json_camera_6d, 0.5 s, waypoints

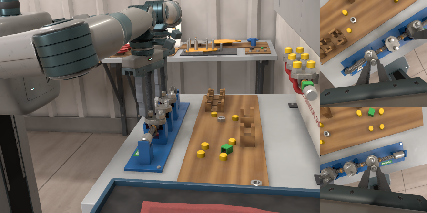R -37 11 1050, 6 94 33, -59 30 -75, 23. L 2 -51 1225, 6 94 33, -58 30 -75, 23. Camera 447, -6 -94 -33
{"right": {"position": [-0.037, 0.011, 1.050], "rotation": [0.808, 0.146, -0.570, -0.586, 0.297, -0.754], "gripper": 0.023}, "left": {"position": [0.002, -0.051, 1.225], "rotation": [0.809, 0.142, -0.571, -0.585, 0.300, -0.753], "gripper": 0.023}}

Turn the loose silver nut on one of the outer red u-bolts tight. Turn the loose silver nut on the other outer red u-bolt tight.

{"right": {"position": [-0.037, 0.012, 1.049], "rotation": [0.803, 0.150, -0.577, -0.593, 0.297, -0.748], "gripper": 0.038}, "left": {"position": [0.003, -0.051, 1.225], "rotation": [0.803, 0.147, -0.578, -0.593, 0.292, -0.750], "gripper": 0.038}}
